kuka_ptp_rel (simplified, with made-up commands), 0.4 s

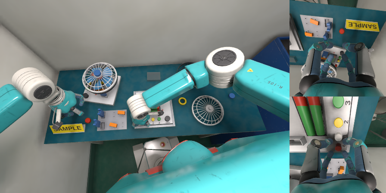R joints 74 1 -94 80 72 -71 -24, 313 79 39, 0 1 -100, -52 85 0, 37, tips 0 -25 124, 25 0 124, 0 25 124, -25 0 124. L joints 51 70 -56 115 80 -86 1, 401 322 181, 0 0 -100, -60 80 0, 35, tips 0 25 123, 24 0 124, 0 -24 123, -24 0 124. Torso joints 518. Base. Camera 168 91 694, 37 -9 -93, -29 -96 -2

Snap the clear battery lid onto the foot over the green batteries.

R: PTP_REL {A1 0.47, A2 3.69, A3 3.36, A4 2.00, A5 0.35, A6 -2.64, A7 11.74}
R: GRIP(59.6)
R: SET_thumb({thumb_x 0.0, thumb_y -12.8, thumb_z -1.0})
R: SET_index({index_x 12.1, index_y 0.0, index_z -1.1})
R: SET_middle({middle_x 0.0, middle_y 11.8, middle_z -1.1})
R: SET_ring({ring_x -11.8, ring_y 0.0, ring_z -0.9})
L: GRIP(35.2)
